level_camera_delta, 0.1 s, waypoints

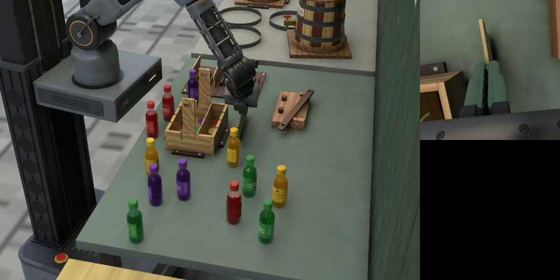R 95 928 1544, 11 87 47, 97 0 -23, 2. Base. Camera 993, 0 56 83, 100 1 0

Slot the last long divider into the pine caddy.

R498462502500500500498 B500500500
